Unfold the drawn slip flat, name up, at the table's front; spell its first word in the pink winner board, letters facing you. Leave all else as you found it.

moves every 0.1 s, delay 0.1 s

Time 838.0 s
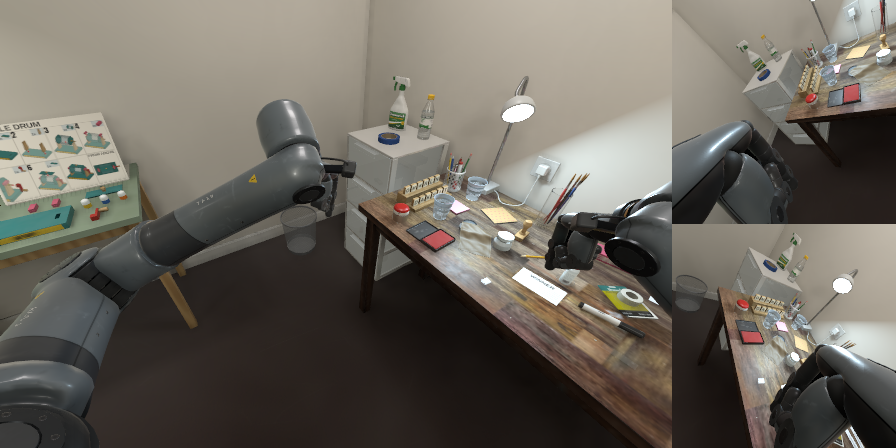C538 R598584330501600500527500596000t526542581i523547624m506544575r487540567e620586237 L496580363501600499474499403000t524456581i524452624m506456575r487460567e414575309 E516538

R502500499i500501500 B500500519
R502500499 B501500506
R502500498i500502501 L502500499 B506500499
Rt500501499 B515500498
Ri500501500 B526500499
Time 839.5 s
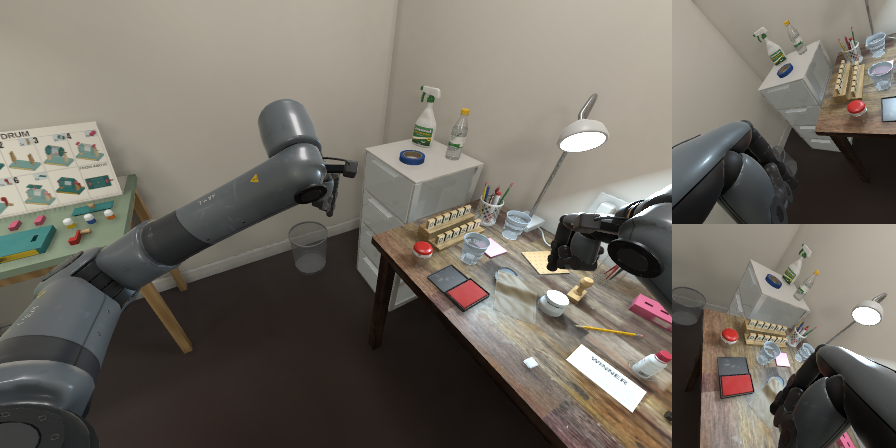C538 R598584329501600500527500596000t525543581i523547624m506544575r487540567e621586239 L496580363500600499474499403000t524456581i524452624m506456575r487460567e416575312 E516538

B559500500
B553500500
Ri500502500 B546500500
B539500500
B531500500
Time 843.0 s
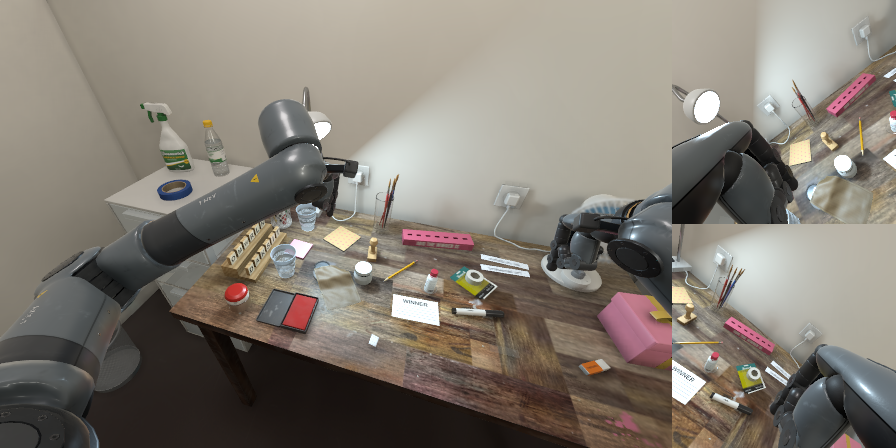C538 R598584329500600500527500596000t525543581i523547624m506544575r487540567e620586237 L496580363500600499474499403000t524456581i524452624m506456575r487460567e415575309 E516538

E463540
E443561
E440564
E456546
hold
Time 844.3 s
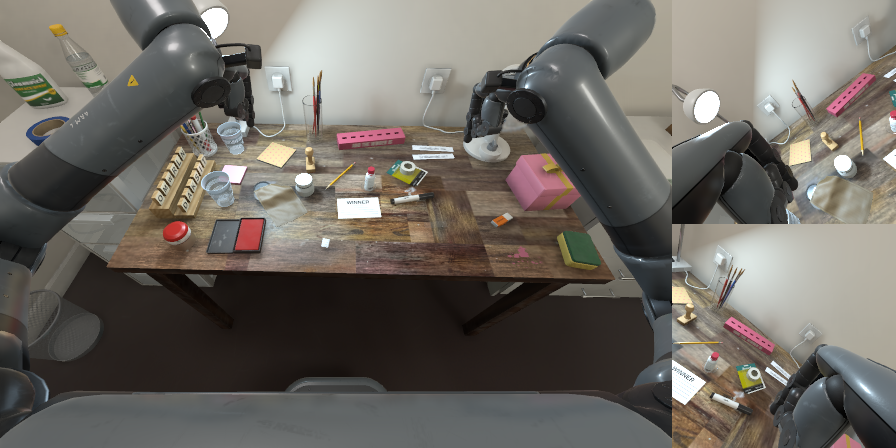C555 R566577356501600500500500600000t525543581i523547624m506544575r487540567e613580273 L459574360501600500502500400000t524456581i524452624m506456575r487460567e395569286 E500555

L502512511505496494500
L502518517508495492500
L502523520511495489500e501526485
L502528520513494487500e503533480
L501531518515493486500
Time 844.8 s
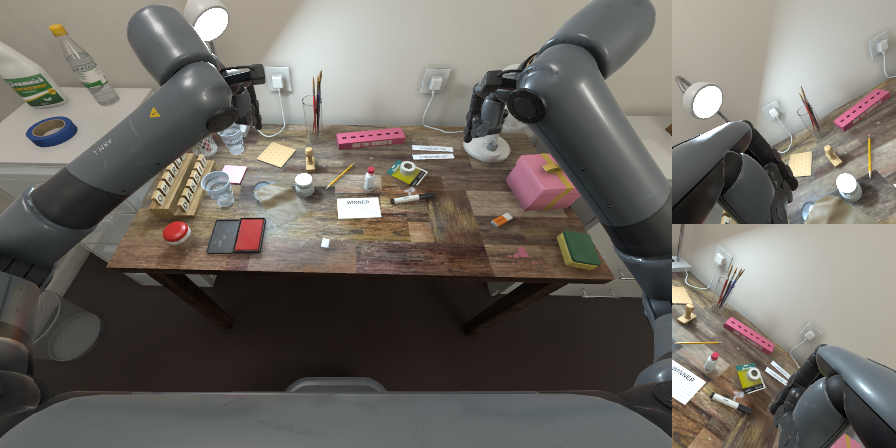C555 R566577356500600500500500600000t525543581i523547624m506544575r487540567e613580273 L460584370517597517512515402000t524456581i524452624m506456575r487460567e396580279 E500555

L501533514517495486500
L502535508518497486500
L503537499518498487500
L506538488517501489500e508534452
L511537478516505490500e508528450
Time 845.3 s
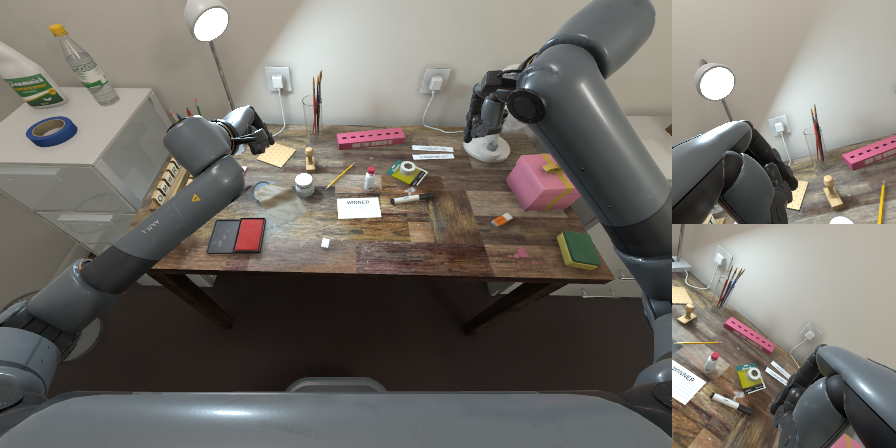C555 R566577356500600500500500600000t525543581i523547624m506544575r487540567e613580273 L462601374536582544524538410000t524456581i524452624m506456575r487460567e399599258 E500555

L516536469513508492500e510524449
L520536463510509494500e512519450
L522534459508511494500e512514453
L523531457505512495500e511510457
L521527459503511497500e510506463
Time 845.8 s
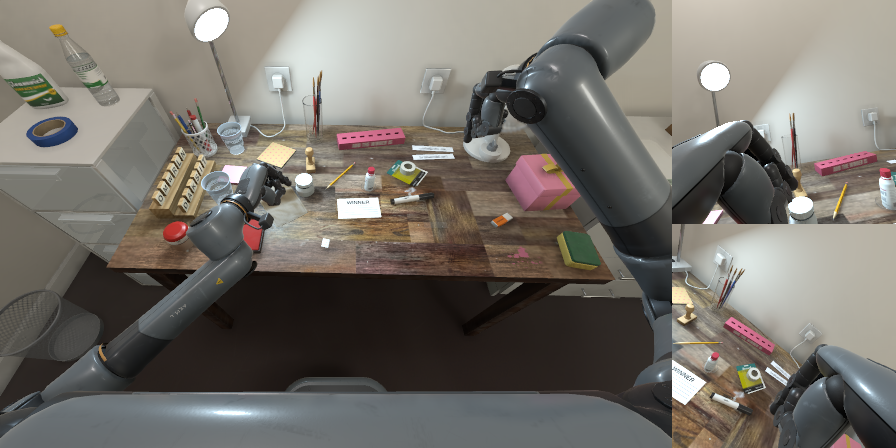C555 R566577356500600500500500600000t525543581i523547624m506544575r487540567e613580273 L474621353555566551514553416000t524456581i524452624m506456575r487460567e405608233 E500555

L519521465502510498500e509503471
L514516473500508498500e506501479
L509510484500505499500e503500488
L504504494e501500496
hold
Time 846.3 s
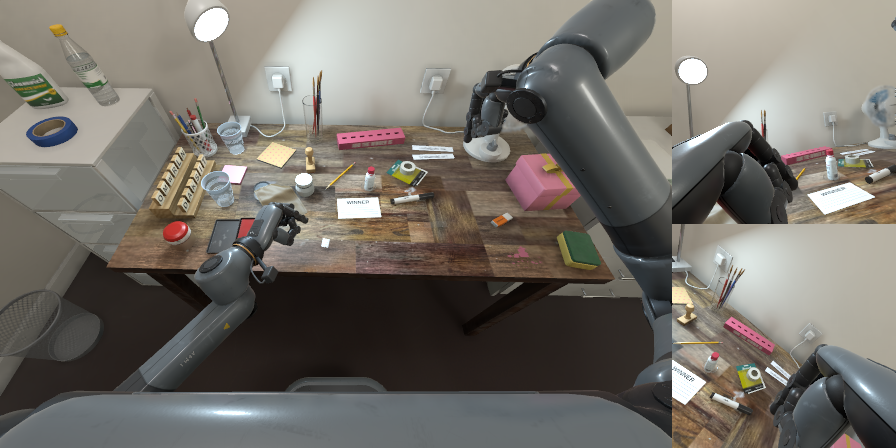C555 R566577356500600500500500600000t525543581i523547624m506544575r487540567e613580273 L481629341561564546505554416000t524456581i524452624m506456575r487460567e408610223 E500555

L500500500
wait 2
R500501501
R500504503501502501500
R500509506503505502500
R501515510505508502500
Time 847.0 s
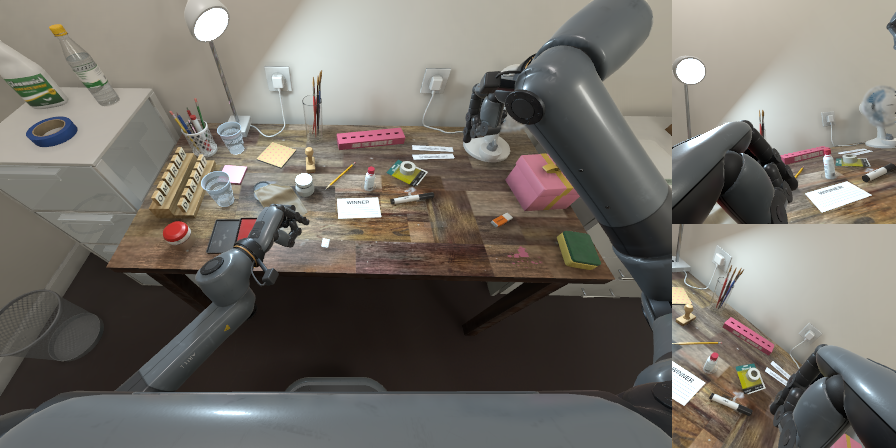C555 R566579357499600502502498600000t525543581i523547624m506544575r487540567e613581272 L481629341562564545505554416000t524456581i524452624m506456575r487460567e408610223 E500555

R501521513506511502500
R501525514508512503500
R499529513510512504500
R497531512512512504500
R494532510513511504500t500501499e493519483
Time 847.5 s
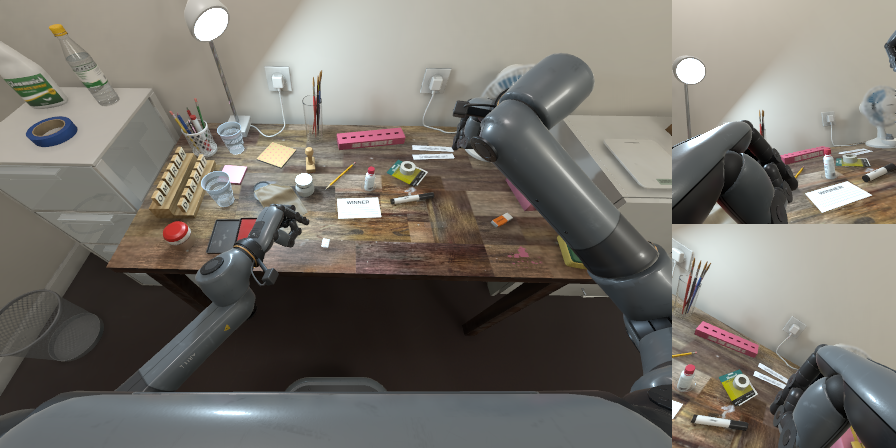C555 R566594365495598519526483595000t525543581i523547624m506544575r487540567e609590266 L481629341562564545505554416000t524456581i524452624m506456575r487460567e408610223 E500555

R489533506514509504500e493519481
R483534501515507504500e492520478
R477533496516504504500e490520476
R470531490516500504500e489519474
R463529483515497505500e489518473
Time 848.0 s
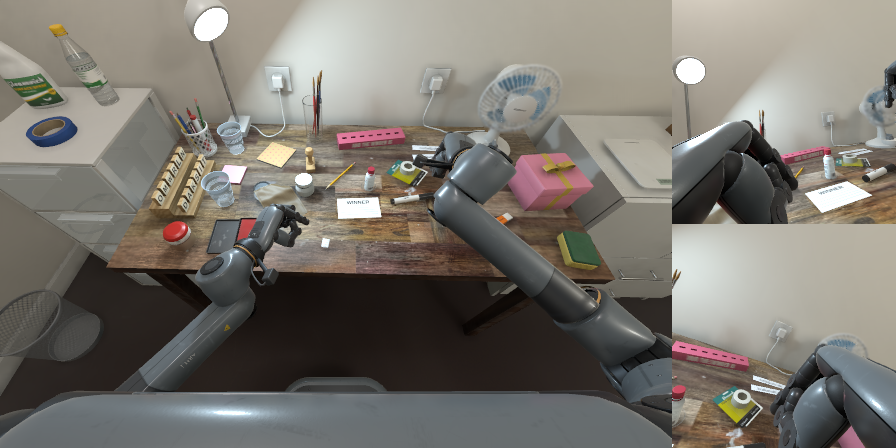C555 R557610367491590544537462585000t525543581i523547624m506544575r487540567e605601254 L481629341562564545505554416000t524456581i524452624m506456575r487460567e408610223 E500555

R458526478513494506500e489517473
R454524473511491507500e489514474
R452521470510489507500e489512475
R453518467508489506500e490510476
R455515467506489506500e491507479
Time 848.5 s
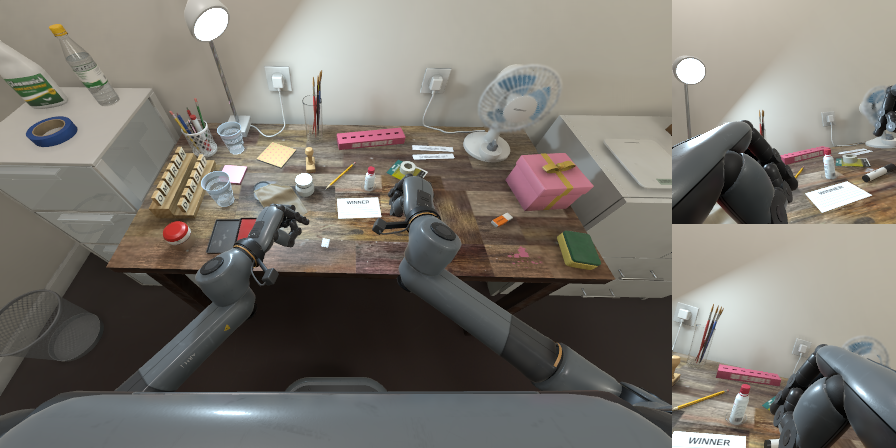C555 R532623353474576559530448580000t525543581i523547624m506544575r487540567e599608240 L481629341562564545505554416000t524456581i524452624m506456575r487460567e408609223 E500555

R460512469504489506500e492505482
R467510473503491505500e494504485
R475507479502493503500
R484504486501495502500
R492502493500497502500
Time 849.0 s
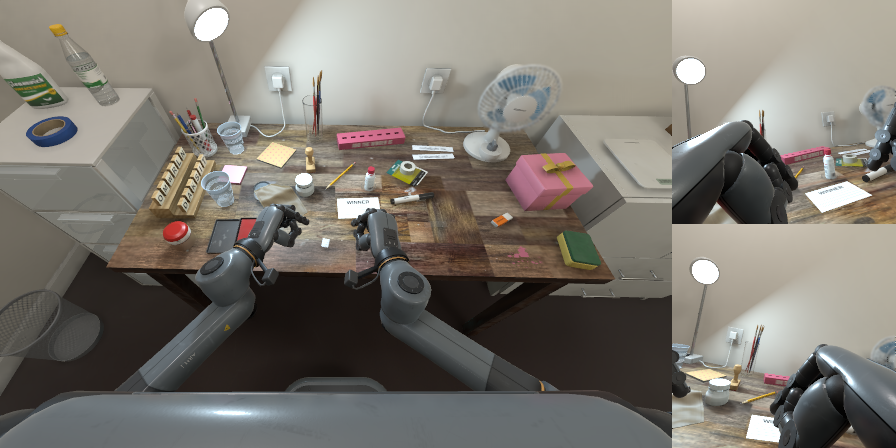C555 R513628338459570558521445581000t525543581i523547624m506544575r487540567e595611233 L481629341562564545505554416000t524456581i524452624m506456575r487460567e408610223 E500555

hold
hold
hold
hold
hold
R497507502 L501508501
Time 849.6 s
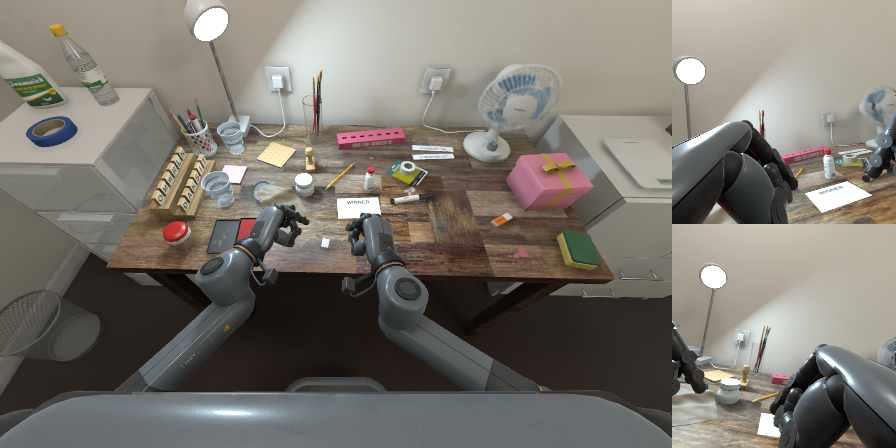C555 R511629337457570557521446581000t525543581i523547624m506544575r487540567e595611233 L481629341562564545505554416000t524456581i524452624m506456575r487460567e408610223 E500555

R493516505 L504517503499500499500
R490524508 L506525505
R489528509 L506529507
R490528508e489506509 L506528505
R491525506e491504509 L505524503
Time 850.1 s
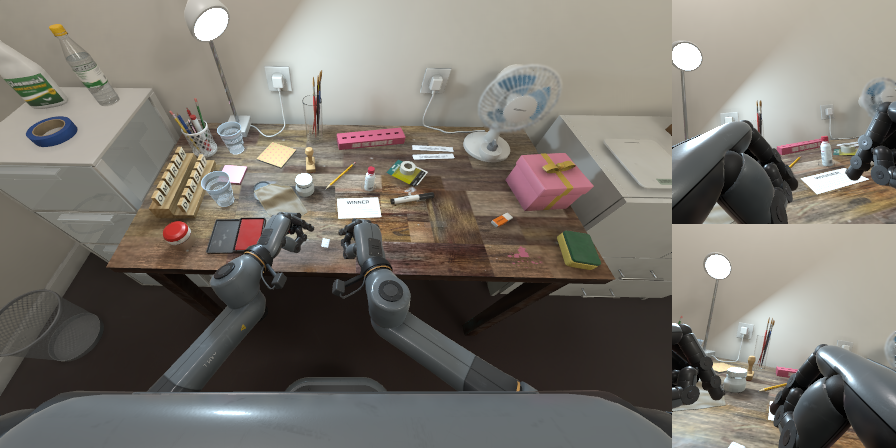C555 R506643341457569557521446581000t525543581i523547624m506544575r487540567e589614236 L484643343562564545506553416000t524456581i524452624m506456575r487460567e421616221 E500555

R493521504e493503507 L503521502
R495518502 L503518501
R495515501 L502516501
R496513500 L501513500
R498508500 L500507500
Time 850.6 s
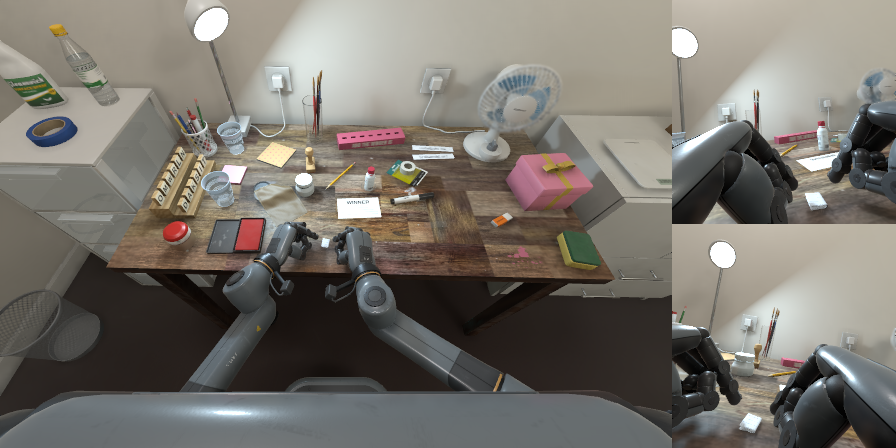C555 R503652342457569557521446581000t525543581i523547624m506544575r487540567e585616239 L485652344562564545505553416000t524456581i524452624m506456575r487460567e431618221 E500555

L500502500
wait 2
L500501500
L500503500
L500504500
L500504500
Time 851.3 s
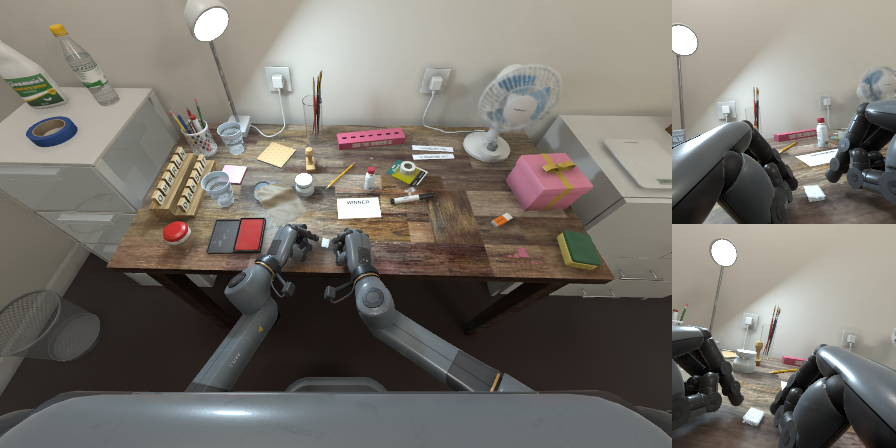C555 R503652342457570557521446581000t525543581i523547624m506544575r487540567e585616239 L485653344562564545506553416000t524456581i524452624m506456575r487460567e432619221 E500555

L500504500
L500504500
L500504500
L500503500
L500504500i500501500
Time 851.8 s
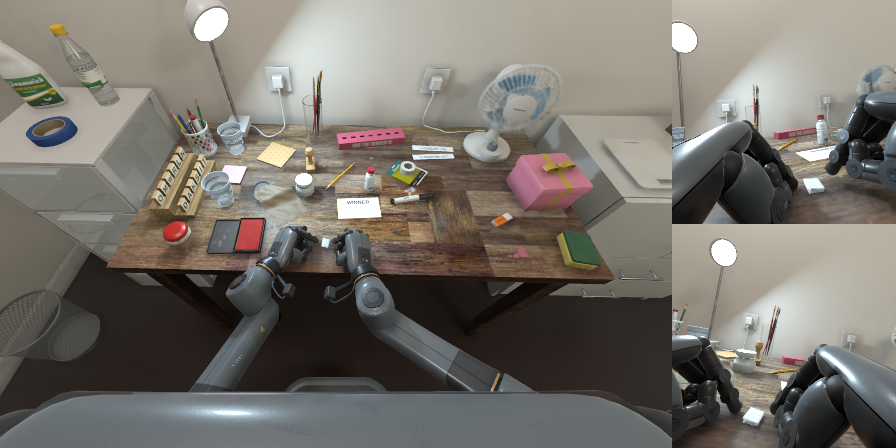C555 R503652342457570557521446581000t525543581i523547624m506544575r487540567e585616239 L486655344562564545506553416000t524456581i524452624m506456575r487460567e434619221 E500555

L499505500
L500499500
hold
Li500502499
hold
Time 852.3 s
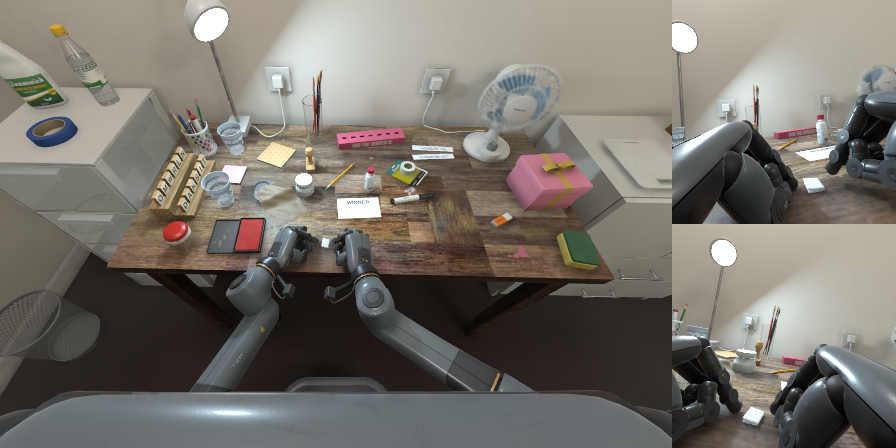C555 R503652342457570557521446581000t525543581i523547624m506544575r487540567e585616239 L486655344562564545506553416000t524457581i523453624m506456575r487460567e434619221 E500555

Lt500499500
Li500499500
R500501500 L500501500
R500502500
R500503500
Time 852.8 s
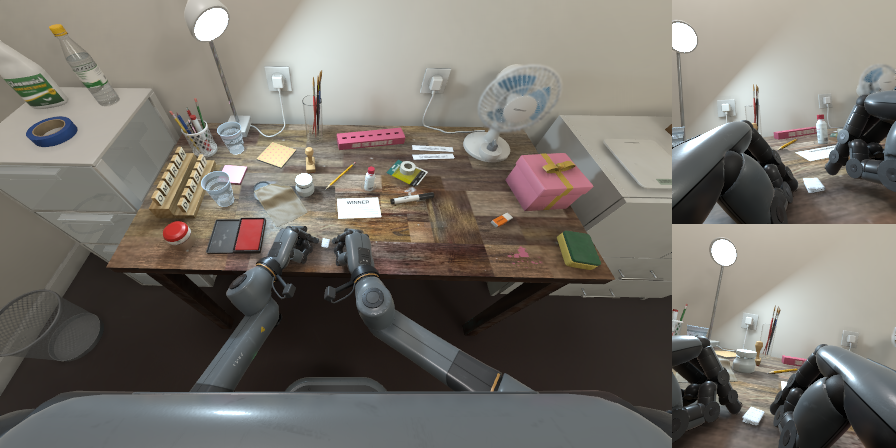C555 R503652342457570557521446581000t525543581i523547624m506544575r487540567e585616239 L486655344562564545506553416000t524457581i523453624m506456575r487460567e434619221 E500555

R500504500
R500504500
R500504500
R500504500
R500504500 Li500499501
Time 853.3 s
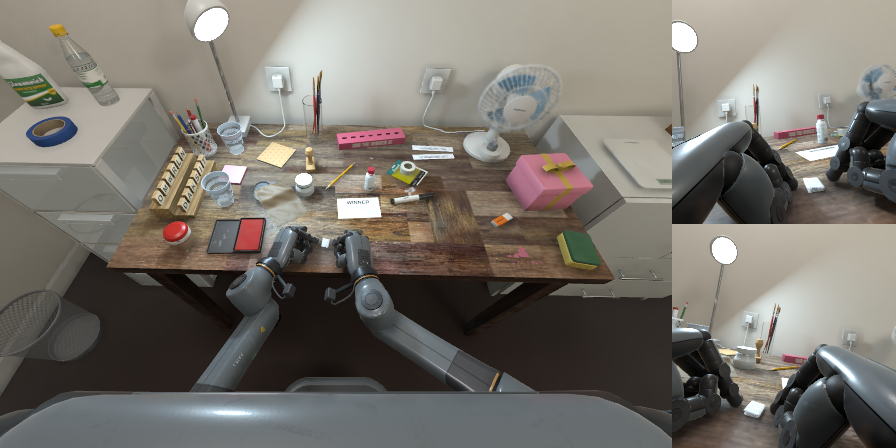C555 R503655342457570557521446581000t525543581i523547624m506544575r487540567e585616240 L486655344562564545506553416000t524457581i523453624m506456575r487460567e434619221 E500555

R500504500
R500504500 Li500500499
R500500500 L500500500i500501499
Ri500501500 Li500498501
Li500501500
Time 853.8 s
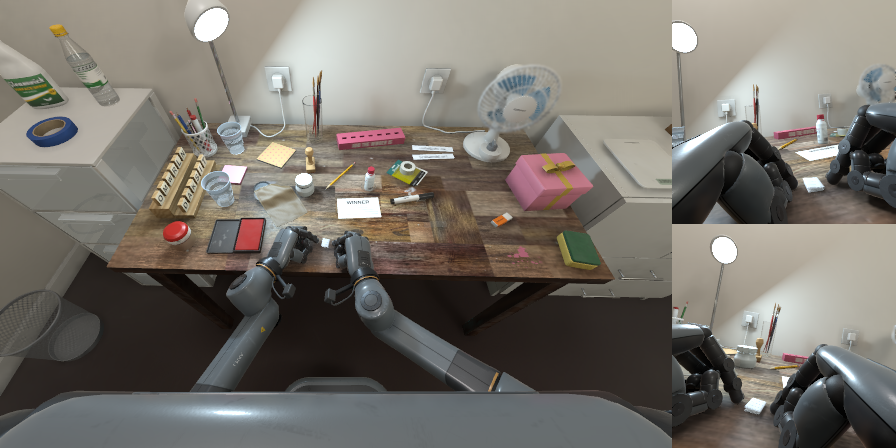C555 R503655342457569557521446581000t525543581i523547624m506544575r487540567e585616240 L485655344562564545505553416000t524456581i524451624m506456575r487460567e434619221 E500555

Li500502500
R500500500 Li500501500
hold
R499500501 Li500503499
R497499501 L502499500
R496498501 L504499499i500504499
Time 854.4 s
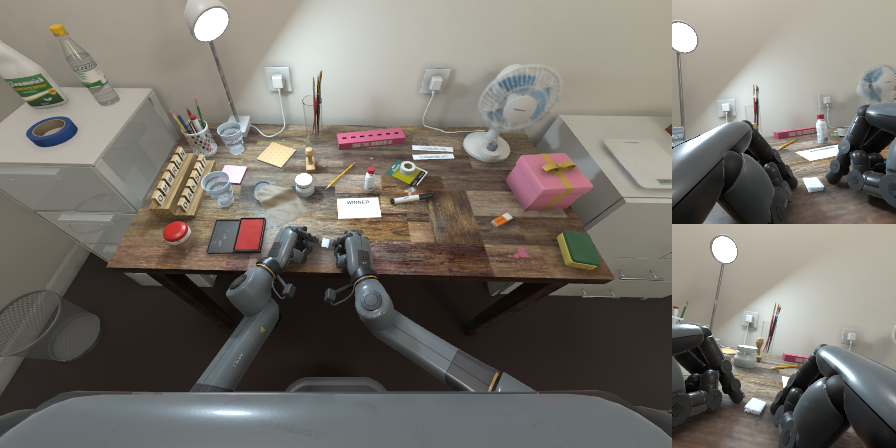C555 R503655342457570557521446581000t525543581i523547624m506544575r487540567e584616240 L486655344562564545505553416000t524456581i524452624m506456575r487460567e434619221 E500555

R496498500 L504499499
R497499500 L503500499i500502499
R498500500i500501500 L503500499
R498500501 L503500499
L502500500
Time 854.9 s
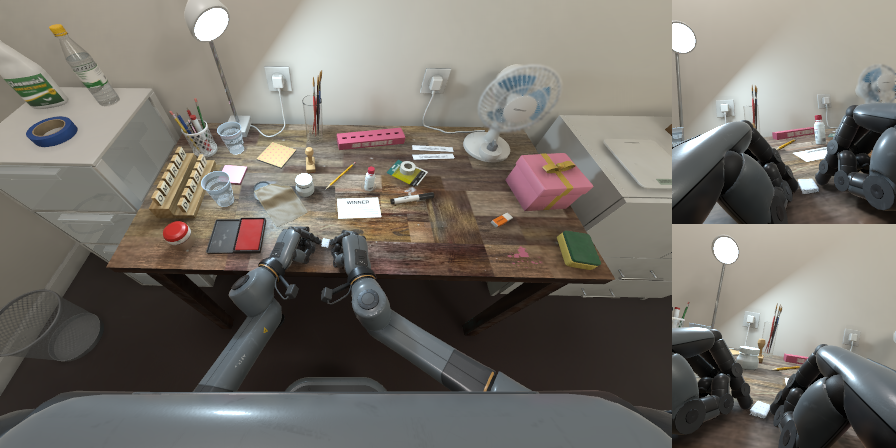C555 R501654342457570557521446581000t525543581i523547624m506544575r487540567e583617240 L487655344562564545505553416000t524456581i523454623m506456575r487460567e435619220 E500555

L502500500i500499500
L501499500
L501498500i500498501
L501497500i500499501
L502497500
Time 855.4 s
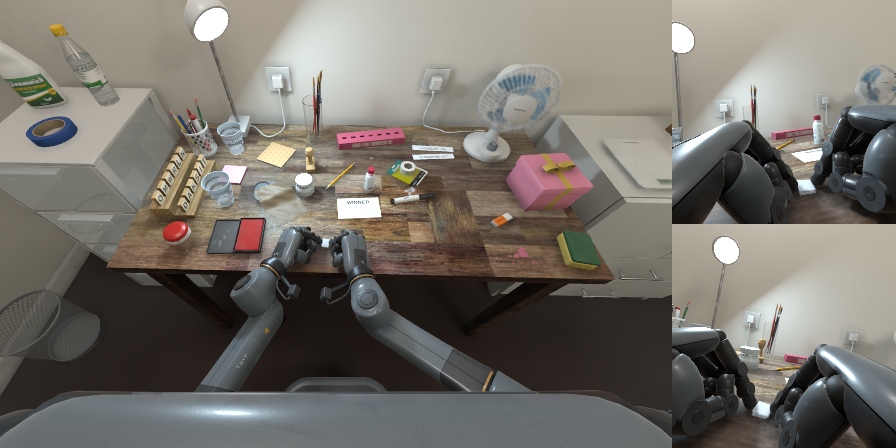C555 R501654342457570557521446581000t525543581i523547624m506544575r487540567e583617240 L488654343562564545505553416000t524456581i524453624m506456575r487460567e435619220 E500555

Rt499501499 L502497500
L502497500
L502498499
L503499499i500502499
L504499499
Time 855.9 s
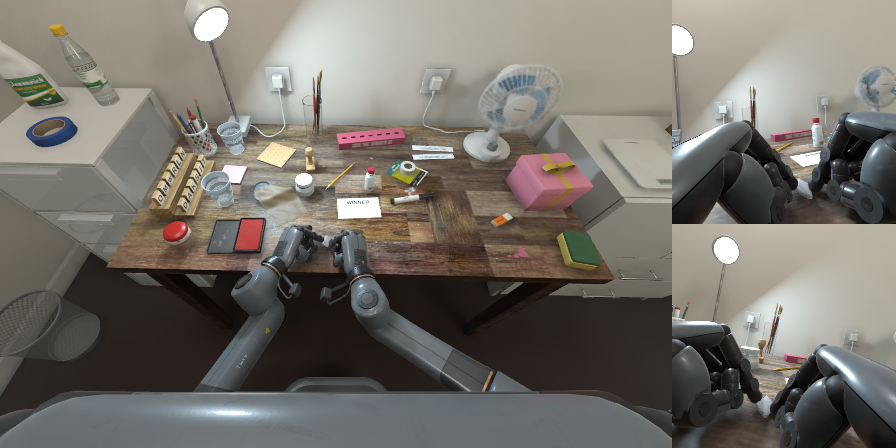C555 R501654342457570557521446581000t524543581i523547624m506544575r487540567e583617240 L489653343562564545506553416000t524456581i524452624m506456575r487460567e434619220 E500555

L504499500
Li500501500
Li500502500
Li500501500
Ri500502501
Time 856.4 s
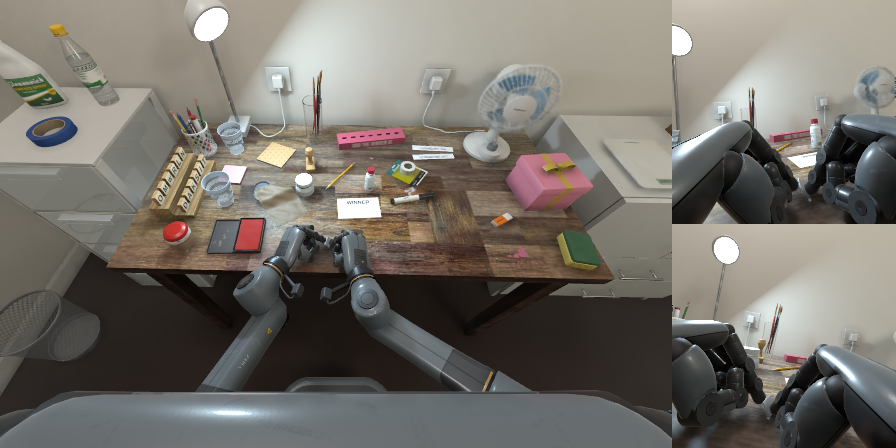C555 R501654342457570557521446581000t524543581i523547624m506544575r487540567e583617240 L490653343562564545505553416000t524456581i523454623m506456575r487460567e435619220 E500555

hold
Li500501500
hold
Rt500501500
hold
Ri500499500 L500501500
R500500500 L500502500
Ri500499499 L501502499
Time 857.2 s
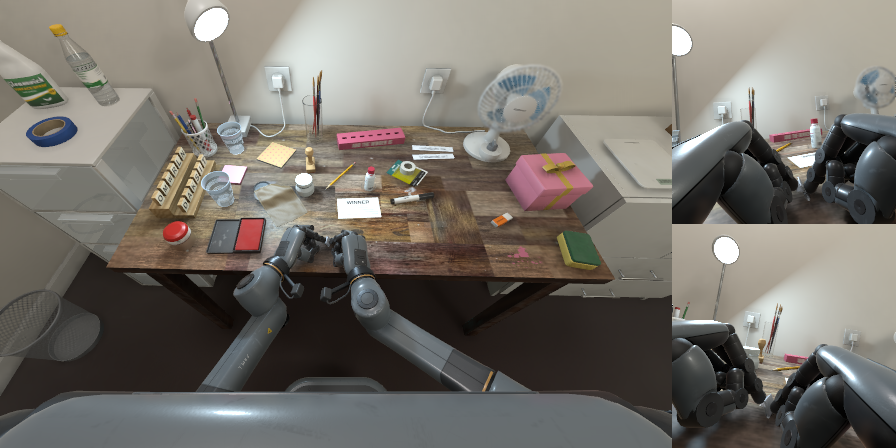C555 R501654342457570557521446581000t524544581i524548624m506544575r487540567e583617240 L490653343562564545505553416000t524456581i523453624m506456575r487460567e435619220 E500555

Ri500499499 L501502499
Ri500499499 L500501500
Ri500496499
hold
Ri500495498
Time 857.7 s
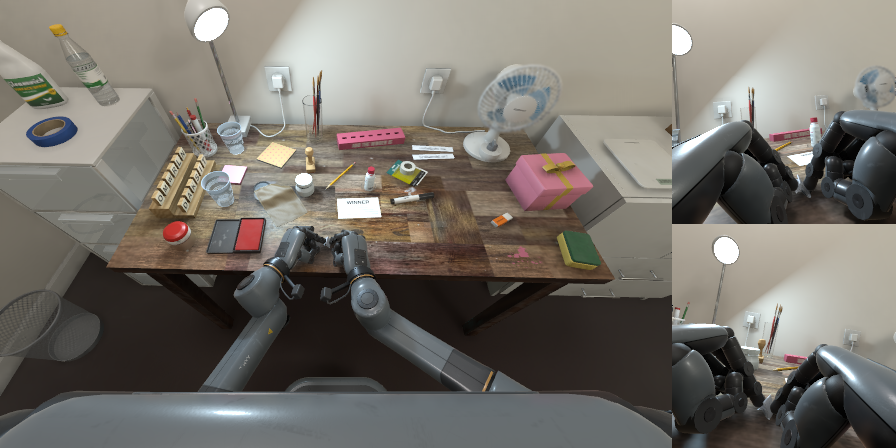C555 R501654342457570557521446581000t524544581i523547624m506544575r487540567e583617240 L490653343562564545505553416000t524456581i523453624m506456575r487460567e436619220 E500555

Ri500499499
Ri500499500 L501500500
L502500500
R501500499 L502500500
Ri500498499 L502501500
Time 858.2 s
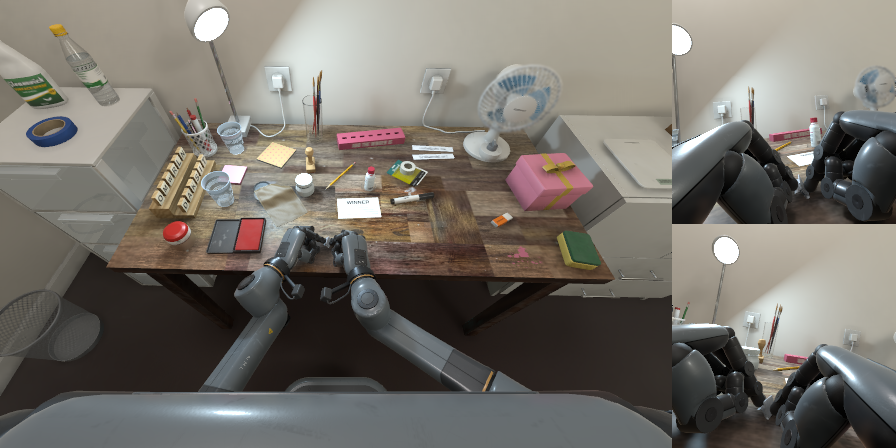C555 R501654342457570557521446581000t524544581i523546623m506544575r487540567e583616240 L491653343562564545505553416000t524456581i523453624m506456575r487460567e436619220 E500555

Ri500499500 L502501500
Ri500498499 L501502500
Ri500498499 L501502500
hold
Ri500499500
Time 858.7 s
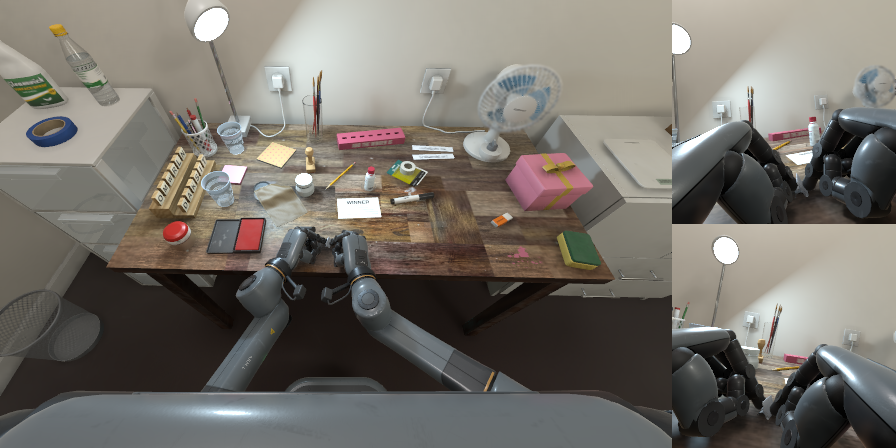C555 R502654342457570557521446581000t524544581i523545623m506544575r487540567e583616240 L491654343562564545505553416000t524456581i523453624m506456575r487460567e437619220 E500555

Ri500501500
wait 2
Ri500501500
hold
Ri500502500 L500499500
L499499500
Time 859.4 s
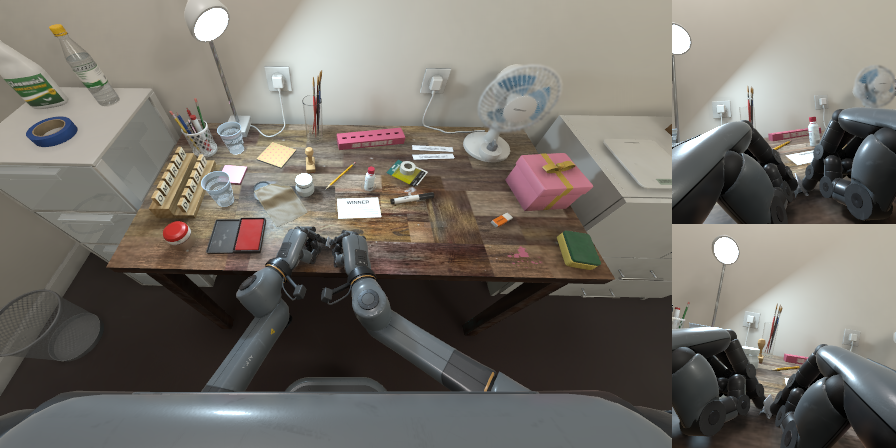C555 R502654342457570557521446581000t524543581i523547624m506544575r487540567e583616240 L491654343562564545505553416000t524456581i523453624m506456575r487460567e437619220 E500555

L498499500
L498499500
Ri500502501 L498500500
L498500500i500501500
Ri500501500 Li500500501
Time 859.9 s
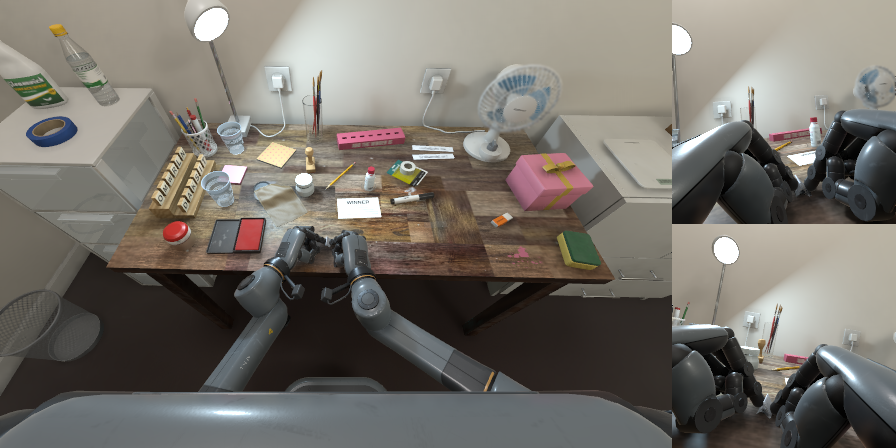C555 R501654342457570557521446581000t524544581i524549624m506544575r487540567e583616240 L490654343562564545505553416000t524456581i523453624m506456575r487460567e436619220 E500555

Ri500499500
hold
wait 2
Ri500499500 L501499500
R501501500 L502498500
L502498500
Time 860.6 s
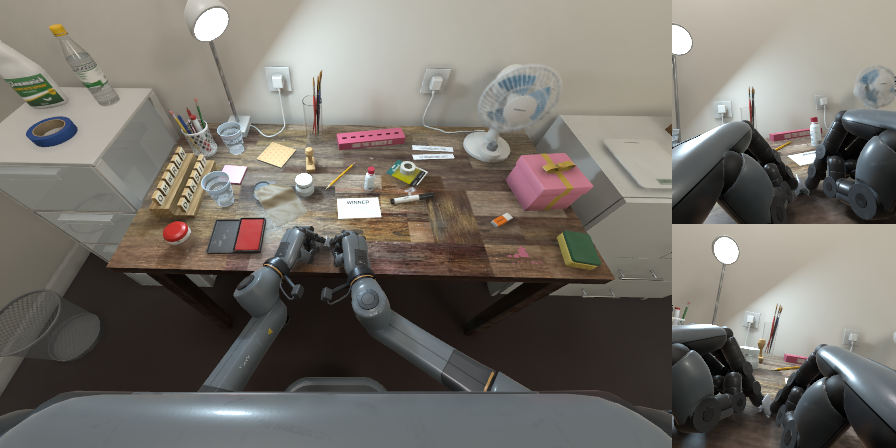C555 R502654342457570557521446581000t524544581i524548624m506544575r487540567e583616240 L491653343562564545506553416000t524456581i524452624m506456575r487460567e436619220 E500555

R500500500 L502499500
L502499499
L502499499
L502500500
hold
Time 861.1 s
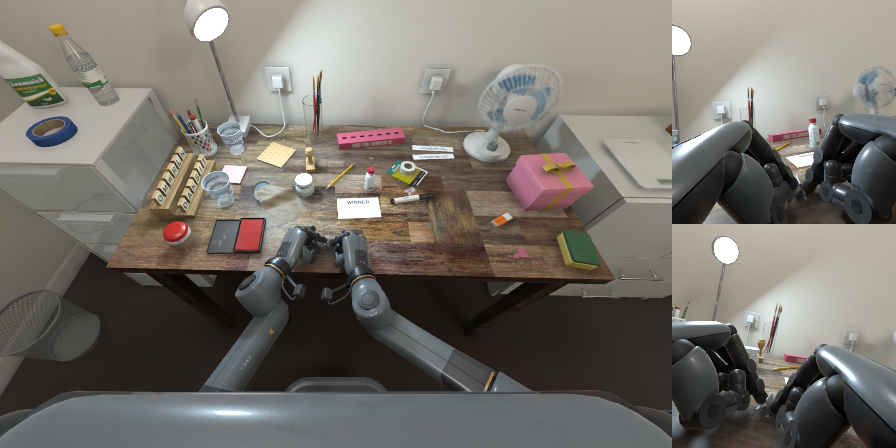C555 R502654342457570557521446581000t524544581i524547624m506544575r487540567e583616240 L492653343562564545505553416000t524456581i524452624m506456575r487460567e436619220 E500555

L500500500
Li500501500
hold
L500501500
L500502500
L499502500
